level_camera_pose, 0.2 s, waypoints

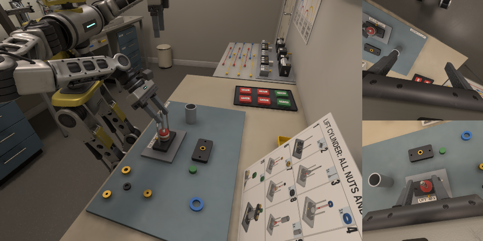R -84 376 535, 58 79 -20, -33 0 -94, 41. L -94 167 826, 0 100 0, 7 0 100, 110. Base. Camera 526, -3 60 80, 100 5 0
R479594384558579480467500406041 L477542456500600500507500600110 B500500500

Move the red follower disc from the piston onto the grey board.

R479602384
